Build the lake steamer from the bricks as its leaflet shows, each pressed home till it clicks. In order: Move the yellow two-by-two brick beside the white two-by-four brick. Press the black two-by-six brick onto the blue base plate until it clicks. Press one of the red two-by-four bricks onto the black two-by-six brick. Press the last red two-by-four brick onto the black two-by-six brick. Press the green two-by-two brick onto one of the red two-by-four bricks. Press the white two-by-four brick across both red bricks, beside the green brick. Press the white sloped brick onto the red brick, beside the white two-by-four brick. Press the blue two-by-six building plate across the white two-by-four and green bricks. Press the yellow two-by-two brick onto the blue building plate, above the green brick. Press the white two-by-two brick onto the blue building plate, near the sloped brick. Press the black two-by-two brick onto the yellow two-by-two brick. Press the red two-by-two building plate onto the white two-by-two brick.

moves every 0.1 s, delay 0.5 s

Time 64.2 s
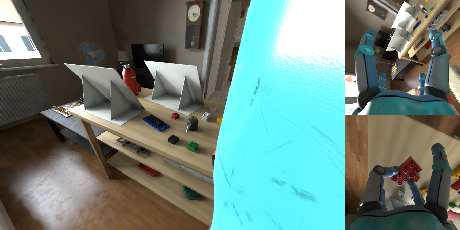C531 R601556398500600500420500440025t500482622i575500622m500521623r424500622e609485327 L385483204536526590587526458126t500573623i573500623m500427623r427500623e414515130 E440530

R446499488499498501500
R446499488
R446499488500499501500
R447499488500498501500
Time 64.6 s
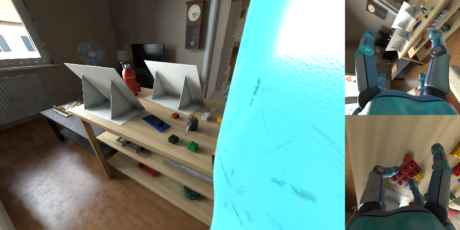C531 R578555392501600500422500438025t500482622i575500622m500521623r424500622e608485329 L385482204536526590587526458126t500573623i573500623m500427623r427500623e414515130 E440530

R447499488
R446499489
R446499489500498501500
R447499488
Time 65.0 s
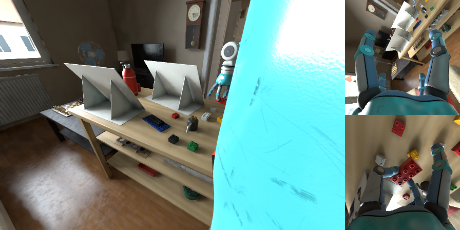C531 R557555387500600499423500436025t500482622i575500622m500521623r424500622e603486334 L385482204536526590587526458126t500573623i573500623m500427623r427500623e414515130 E440530

R447499488499499500500
R447499488499498500500
R446499488
R446500488500499501500
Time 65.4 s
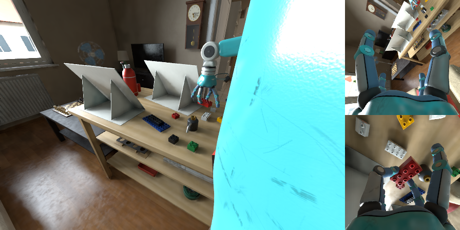C531 R533555382500600500424500435025t500482622i575500622m500521623r424500622e593488343 L385483204536526590587526458126t500573623i573500623m500427623r427500623e414515130 E440530

R446502488500498501500
R452509489
R461520491500499501500
R474526494500499501500t500524486m500464473r501500500
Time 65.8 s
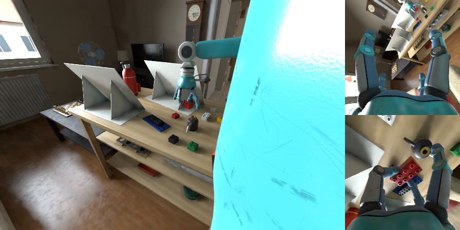C531 R509555377500600499426499433025t500482622i575500622m500521623r424500622e577495351 L385483204536526590587526458126t500573623i573500623m500427623r427500623e414515130 E440530

R489525497
R499517499
R501507499
hold
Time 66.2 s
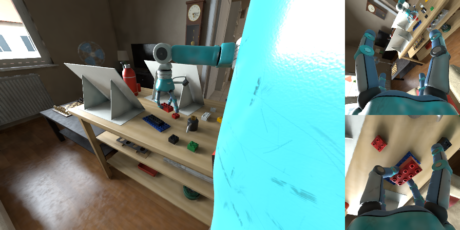C531 R487557371500600499428499431025t500482622i575500622m500521623r424500622e557504354 L385483204536526590587526458126t500573623i573500623m500427623r427500623e414515130 E440530

hold
R501503501501499498500
R501507502502499497500
R500506501
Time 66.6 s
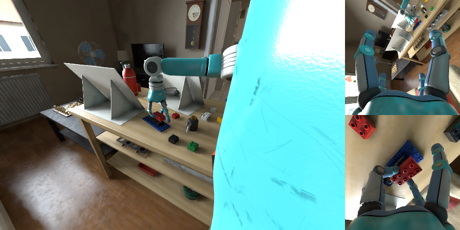C531 R479568370499600499428498430025t500482623i575500622m500520622r425500622e550510352 L385483204536526590587526458126t500573623i573500623m500427623r427500623e414515130 E440530

R500503499
R501502499
R501502499t500525484m500465474
R501503500
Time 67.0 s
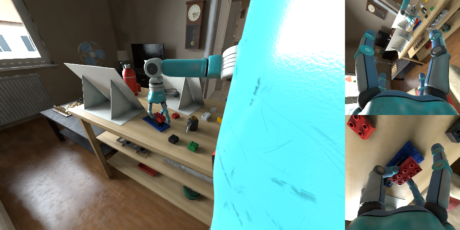C531 R479570370501600500429500430025t500482623i575500622m500520622r425500622e549511352 L385483204536526590587526458126t500573623i573500623m500427623r427500623e414515130 E440530

hold
hold
R500502499
R499501499
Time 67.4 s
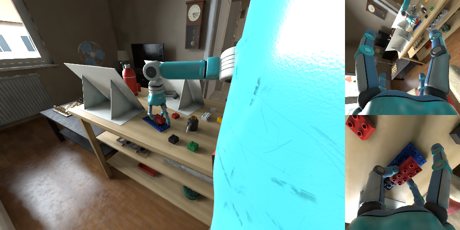C531 R479571370501600501429501430025t500482623i575500622m500520622r425500622e549512352 L385483204536526590587526458126t500573623i573500623m500427623r427500623e414515130 E440530

R500502498
R501502498
R502501499
R503502500
R502502500
R501502500
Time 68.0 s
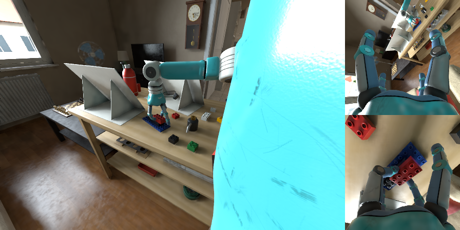C531 R479571370501600501429502430025t500481623i575500622m500520622r425500622e549512352 L385483204536526590587526458126t500573623i573500623m500427623r427500623e414515130 E440530

R501505500
R501509500
R501515499
R501520499t500525483m500466476
R502519500
R503513500m500468479
R503502499
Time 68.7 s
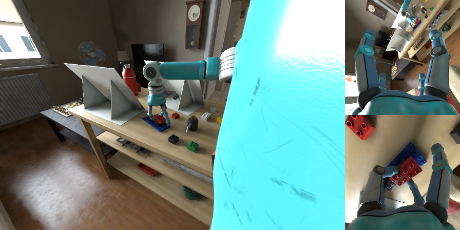C531 R479571370501600501429501430024t500482622i575500622m500520622r425500622e549512352 L385483204536526590587526458126t500573623i573500623m500427623r427500623e414515130 E440530

R503495499
R502495499
Rt500525484m500466476
hold
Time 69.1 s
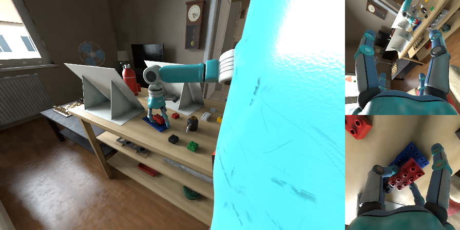C531 R479575370501600501429501430024t500481622i575500622m500519620r425500622e548513351 L385483204536526590587526458126t500573623i573500623m500427623r427500623e414515130 E440530

hold
R500497501
R500496500
hold
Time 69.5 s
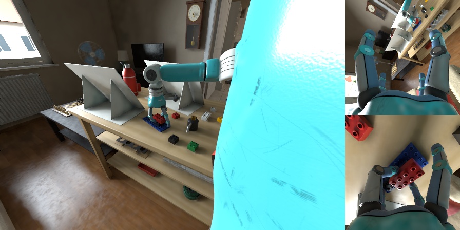C531 R479574370502600500429501430025t500481622i575500622m500520621r425500622e549513351 L385483204536526590587526458126t500573623i573500623m500427623r427500623e414515130 E440530

hold
hold
hold
R500499500499500501500
R500500500
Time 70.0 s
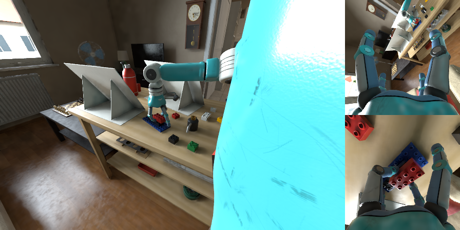C531 R479573370502600500429501430025t500481622i575500622m500520621r425500622e549512351 L385483204536526590587526458126t500573623i573500623m500427623r427500623e414515130 E440530

R500501499
R500502499
R501503500
hold
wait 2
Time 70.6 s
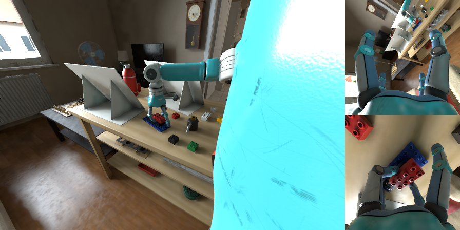C531 R479573370501600499429500430025t500481622i575500622m500520621r425500622e549512351 L385483204536526590587526458126t500573623i573500623m500427623r427500623e414515130 E440530

Rt500513494m500480490
Rt500501500m500499500
Rt500499500m500501500
Rt500498500m500502500
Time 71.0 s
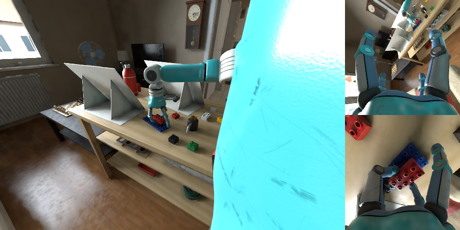C531 R479574370501600499429500430026t500480622i575500622m500520622r425500622e549513351 L385483204536526590587526458126t500573623i573500623m500427623r427500623e414515130 E440530

Rt500497500m500503500
Rt500492500i506500497m500507500r494500497
Rt500492500i513500493m500509501r489500494
Ri514500492m500506501r488500494
Ri513500491r486500491
Ri510500492r489500492
Rt500499501i507500494r492500494
Rr495500496
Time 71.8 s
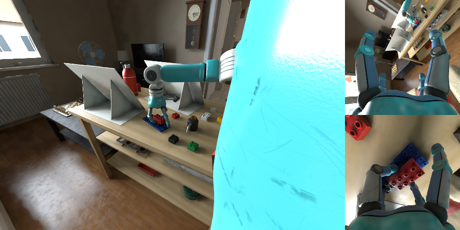C531 R479574370501600499429500430034t500476623i576500622m500524622r424500621e549513351 L385483204536526590587526458126t500573623i573500623m500427623r427500623e414515130 E440530

Rm500501500
Rr499500499
hold
R500495500r498500498
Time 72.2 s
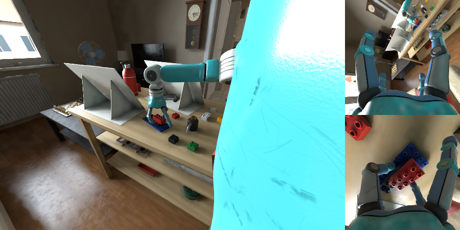C531 R479574370501600499429500430046t500470623i591500613m500530623r409500613e549513351 L385483204536526590587526458126t500573623i573500623m500427623r427500623e414515130 E440530

R500489500
R500487500
hold
hold
R501499499
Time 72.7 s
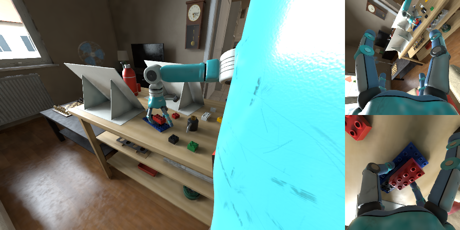C531 R479574370501600499429500430047t500470623i595500609m500531623r405500610e549513351 L385483204536526590587526458126t500573623i573500623m500427623r427500623e414515130 E440530

hold
hold
Rt500509500i501500499m500492501r499500499
Rt500513500m500489501
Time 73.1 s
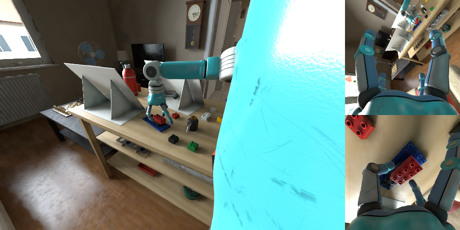C531 R479571370501600500429500430048t500470623i595500609m500531623r405500610e549511352 L385483204536526590587526458126t500573623i573500623m500427623r427500623e414515130 E440530

Rt500513499m500488500
Rt500506499i501500500m500494499r498500498
hold
Rt500511495i499500501m500483492r499500499
Rt500520489i495500504m500471483r502500501
Rt500526484i495500504m500464475r504500503
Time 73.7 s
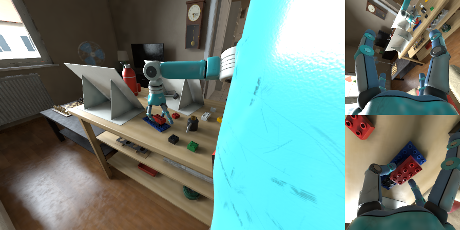C531 R479571370501600499429500430032t500478624i596500608m500524624r406500610e549511352 L385483204536526590587526458126t500573623i573500623m500427623r427500623e414515130 E440530

Rt500525484i495500504r505500504
Ri495500504m500465476r504500503
Ri495500504r503500502
Ri495500504m500464475
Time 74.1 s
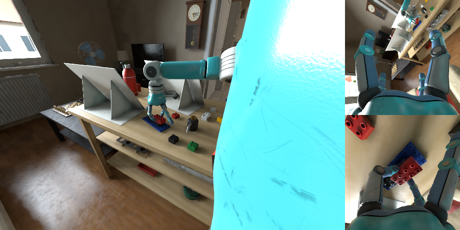C531 R479571370501600499429500430028t500481623i597500608m500522623r406500611e549512352 L385483204536526590587526458126t500573623i573500623m500427623r427500623e414515130 E440530

Ri494500504
R500498500
R500497500t500525484i494500504r498500499
Ri494500503
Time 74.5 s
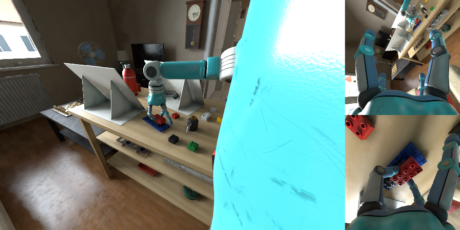C531 R479571370501600499429500430025t500482622i591500613m500521623r413500616e549512352 L385483204536526590587526458126t500573623i573500623m500427623r427500623e414515130 E440530

hold
R501499500
R501501500i496500502
hold
